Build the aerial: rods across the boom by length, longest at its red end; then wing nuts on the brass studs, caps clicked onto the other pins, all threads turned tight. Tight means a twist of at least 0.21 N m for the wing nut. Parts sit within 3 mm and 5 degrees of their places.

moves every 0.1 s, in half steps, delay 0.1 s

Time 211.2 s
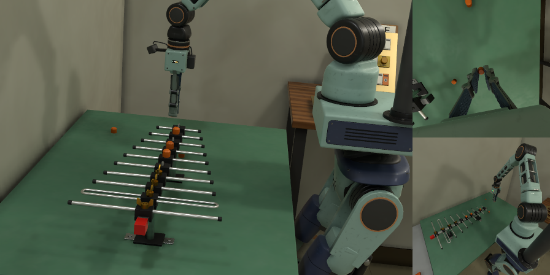C519 R485636703500600501509499600017e545502682

R515458382
R515458382
R513458382
R513460391
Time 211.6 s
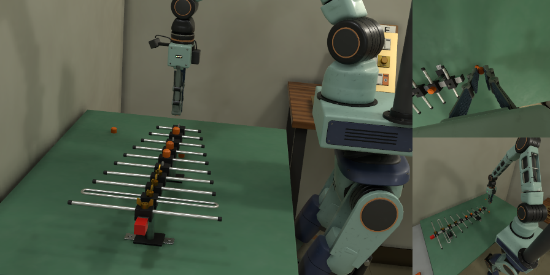C519 R488627678500600501509499600017e550492668

R512464403
R509474430
R504482454
R501490477
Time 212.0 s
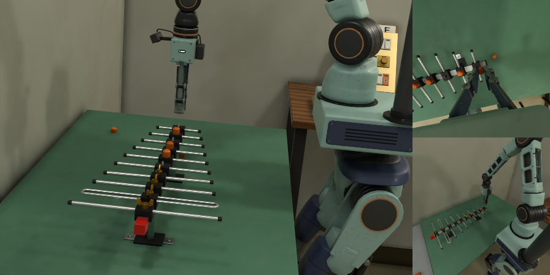C519 R491620659500600501509499600017e553487659

R501498496498500500500
hold
hold
R498522500
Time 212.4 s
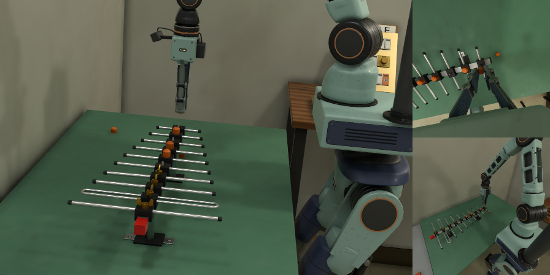C519 R491619658500600500509500600017e554487659

R498542500
R498542502
R500530502
R500520500
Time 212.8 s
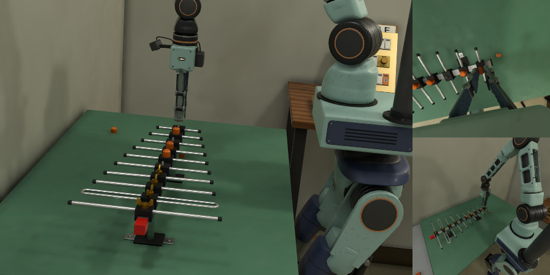C519 R490626658500600500509500600017e548490661

R500512500
R500506500
hold
hold
